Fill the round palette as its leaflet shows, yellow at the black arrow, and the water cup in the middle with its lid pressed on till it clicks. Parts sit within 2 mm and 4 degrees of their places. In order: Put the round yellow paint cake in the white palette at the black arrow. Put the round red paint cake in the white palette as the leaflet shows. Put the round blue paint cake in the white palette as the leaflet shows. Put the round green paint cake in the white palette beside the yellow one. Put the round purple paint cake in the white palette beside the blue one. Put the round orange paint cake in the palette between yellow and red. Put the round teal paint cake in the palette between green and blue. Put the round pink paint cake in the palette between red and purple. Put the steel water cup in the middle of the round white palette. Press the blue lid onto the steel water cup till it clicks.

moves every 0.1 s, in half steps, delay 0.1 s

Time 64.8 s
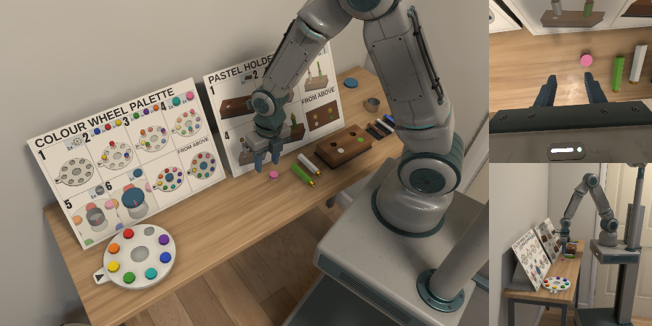C548 R513706435500600500583500556044e546570411

R522536525
R511530510
R503522503
R500514500
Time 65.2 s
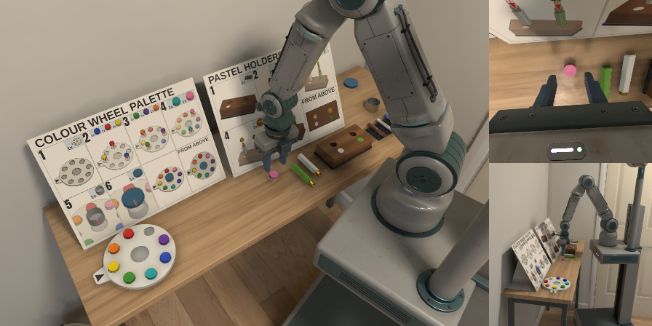C548 R516712438500600500583500556044e543573416

hold
R500502500
hold
hold
R500516500
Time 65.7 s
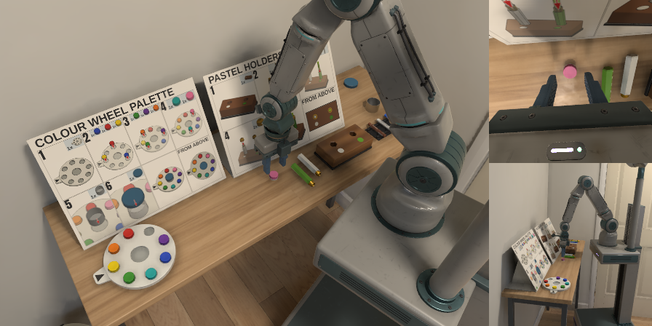C548 R516713438501600500583500556044e542574417

R500532500
R500534500
R500526500
R500518500
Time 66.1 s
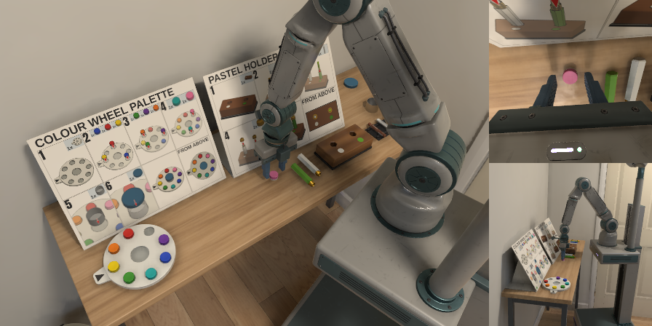C548 R516719438501600500583499556044e538578420

R500512500
hold
hold
R500500500500500500460
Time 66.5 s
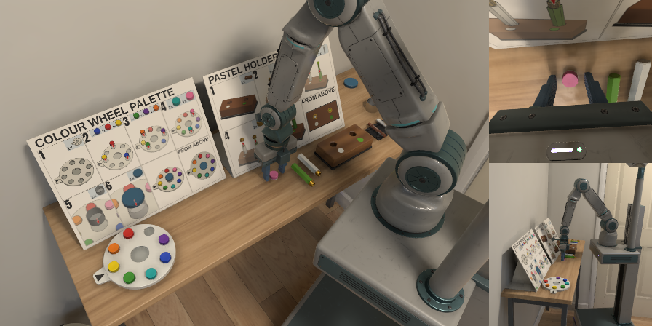C548 R516721438500600500583500556044e537579421

R500500500500500500460
R500500500500500500474
hold
R500498500
R500488500
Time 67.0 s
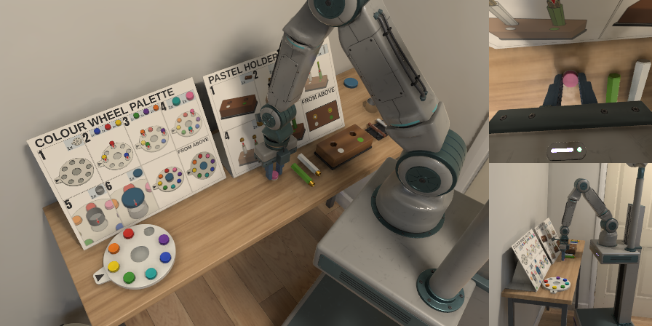C548 R516721438500600500583500556024e537579421

R500474500
R500460500
R500452500
R500456500
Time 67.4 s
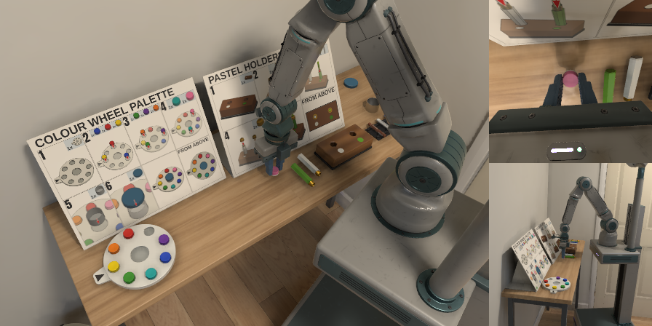C548 R516715438500600500583500556024e540576418

R500466500
R500482500
hold
hold
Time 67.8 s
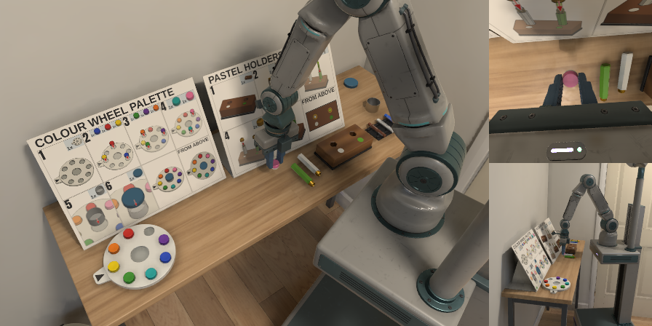C548 R516709438500600500583500556024e545571414

R485478491
R467458479
R438462462
R414482448
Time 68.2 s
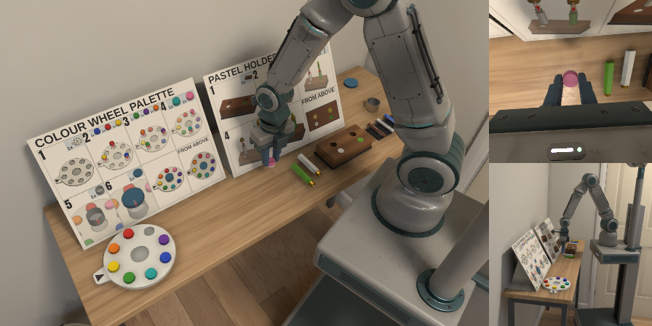C548 R509703434500600500583500555024e546569409

R400496441
R400500439
R401500438
R401502438
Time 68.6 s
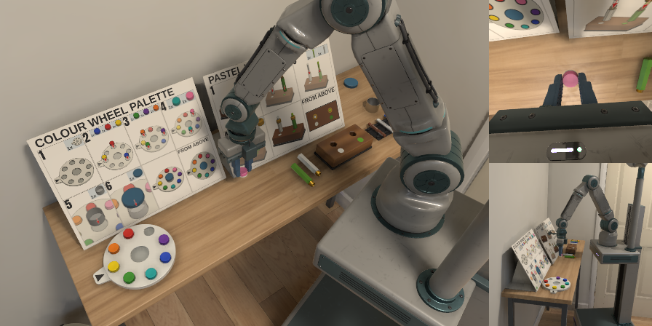C548 R488702422501600500583499555024e536573401

R401502438
R402500440
R400500441
R400500441
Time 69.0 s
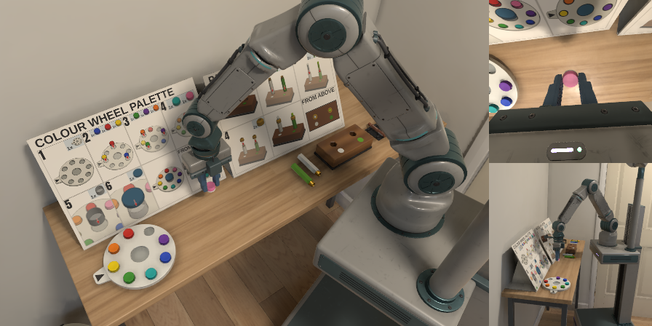C548 R468703409501600500583499555024e526581394

R401500438
R401502438
R402508440
R406518443
